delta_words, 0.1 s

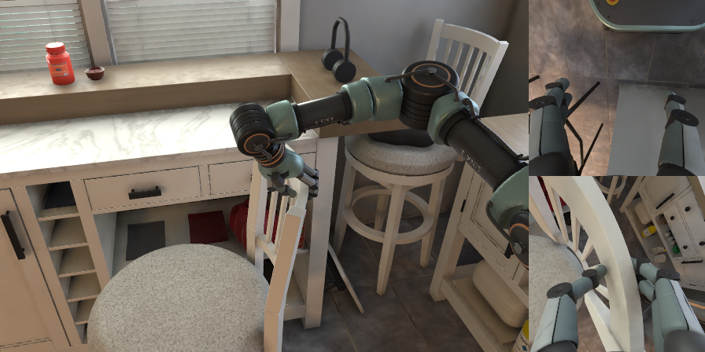R 77 574 799, 43 83 36, 90 -35 -26, 21, tips 0 -23 145, 12 16 146, -12 16 146. L 481 1179 -70, -8 99 -9, 98 10 18, 126, tips 0 75 146, 12 -74 147, -12 -74 147. Camera 1712, 0 56 83, 100 0 0

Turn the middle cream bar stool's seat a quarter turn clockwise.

R left 1 up 1 near 11 cw 2 close 15t500515495i500487495m500488495 L right 0 tipaway 0
